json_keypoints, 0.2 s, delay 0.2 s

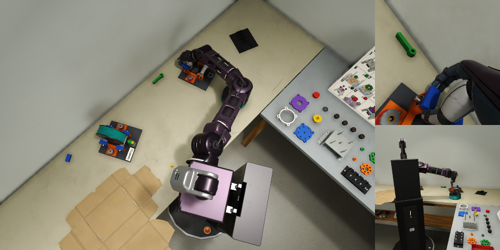R 281 -634 75, 0 0 -100, 97 -23 0, 39, tips 13 13 105, 20 64 106, 5 64 106, -8 36 47, -18 35 43. Base. Camera 80 50 1305, 8 -28 -96, -97 -25 -1
{"arm": {"points": [280.5, -633.3, 195.2, 252.5, -626.9, 75.0, 309.5, -640.7, 75.3], "thumb": [12.9, 12.8, 104.5], "index": [20.0, 64.0, 105.8], "middle": [5.5, 64.0, 105.6], "ring": [-8.2, 36.2, 47.1], "little": [-18.4, 35.2, 42.8]}, "base": [0.0, 0.0, 0.000]}

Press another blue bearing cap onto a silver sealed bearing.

{"arm": {"points": [281.1, -633.2, 227.3, 248.2, -625.6, 107.2, 314.9, -641.7, 107.5], "thumb": [12.8, 9.6, 104.6], "index": [19.3, 71.0, 105.8], "middle": [5.8, 71.0, 105.6], "ring": [-8.1, 34.1, 53.1], "little": [-17.5, 33.2, 48.8]}, "base": [-0.1, 0.0, 0.000]}
